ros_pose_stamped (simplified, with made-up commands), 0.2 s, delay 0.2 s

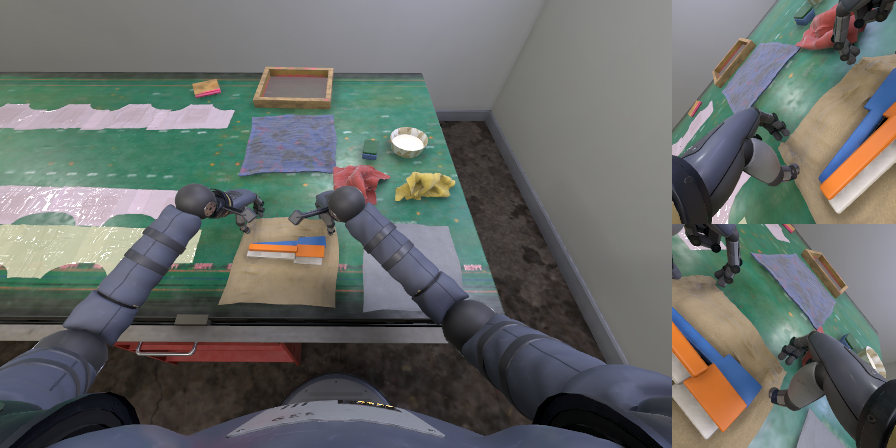R 558 25 888, 0 0 -100, 95 31 0, 46, tips 15 16 124, 24 77 126, 6 77 125, -10 40 66, -21 39 60. L 564 231 888, 0 0 -100, -95 31 0, 46, tips 15 -16 125, 23 -77 125, 6 -78 125, -10 -40 66, -21 -39 60. Base. Head 0 55. Camera 122 0 1504, 57 0 -82, 0 -100 0
right_pose: {position: {x: 0.5582, y: 0.0250, z: 0.8885}, orientation: {x: 0.588, y: 0.809, z: -0.001, w: 0.000}}
right_gripper: {position: 0.0459}
right_thumb: {thumb_x: 0.0149, thumb_y: 0.0163, thumb_z: 0.1243}
right_index: {index_x: 0.0240, index_y: 0.0775, index_z: 0.1256}
right_middle: {middle_x: 0.0062, middle_y: 0.0769, middle_z: 0.1255}
right_ring: {ring_x: -0.0096, ring_y: 0.0398, ring_z: 0.0664}
right_little: {little_x: -0.0215, little_y: 0.0390, little_z: 0.0598}
left_pose: {position: {x: 0.5638, y: 0.2313, z: 0.8883}, orientation: {x: 0.588, y: -0.809, z: -0.001, w: 0.001}}
left_gripper: {position: 0.0462}
left_thumb: {thumb_x: 0.0150, thumb_y: -0.0161, thumb_z: 0.1245}
left_index: {index_x: 0.0234, index_y: -0.0772, index_z: 0.1254}
left_middle: {middle_x: 0.0061, middle_y: -0.0775, middle_z: 0.1251}
left_ring: {ring_x: -0.0099, ring_y: -0.0403, ring_z: 0.0662}
left_little: {little_x: -0.0214, little_y: -0.0395, little_z: 0.0598}
base: {forward: 0.0000, left: 0.0000, turn_left: 0.000}
head: {pan: 0.001, tilt: 0.960}

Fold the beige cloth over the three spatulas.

right_pose: {position: {x: 0.5568, y: 0.0260, z: 0.8846}, orientation: {x: 0.608, y: 0.794, z: 0.000, w: -0.001}}
right_gripper: {position: 0.0460}
right_thumb: {thumb_x: 0.0147, thumb_y: 0.0154, thumb_z: 0.1247}
right_index: {index_x: 0.0240, index_y: 0.0780, index_z: 0.1255}
right_middle: {middle_x: 0.0063, middle_y: 0.0766, middle_z: 0.1255}
right_ring: {ring_x: -0.0096, ring_y: 0.0397, ring_z: 0.0663}
right_little: {little_x: -0.0212, little_y: 0.0392, little_z: 0.0595}
left_pose: {position: {x: 0.5635, y: 0.2301, z: 0.8848}, orientation: {x: 0.610, y: -0.793, z: -0.002, w: 0.001}}
left_gripper: {position: 0.0463}
left_thumb: {thumb_x: 0.0150, thumb_y: -0.0164, thumb_z: 0.1245}
left_index: {index_x: 0.0234, index_y: -0.0766, index_z: 0.1254}
left_middle: {middle_x: 0.0061, middle_y: -0.0769, middle_z: 0.1255}
left_ring: {ring_x: -0.0107, ring_y: -0.0403, ring_z: 0.0662}
left_little: {little_x: -0.0211, little_y: -0.0391, little_z: 0.0596}
